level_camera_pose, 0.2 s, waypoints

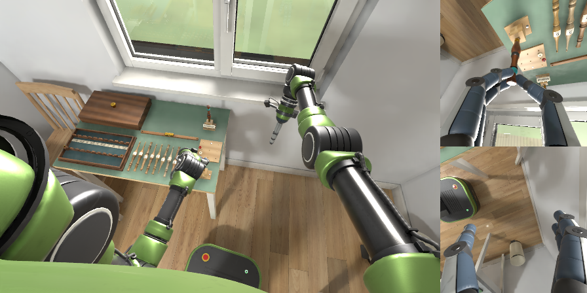R 245 747 533, 2 100 9, 43 -9 90, 126, tips 0 -75 146, 12 74 147, -12 74 147. L -81 852 429, 33 87 37, -77 2 64, 3, tips 0 10 145, 12 -8 146, -12 -11 147. Camera 1034, 0 86 50, 100 0 0
R561687383502600509543491590126t500500500i500500500m500500500 L480713357533587537423502564003t500500500i500500500m500500500

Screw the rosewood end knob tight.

L480713357541586530441500580000t500473484i500519491m500523488
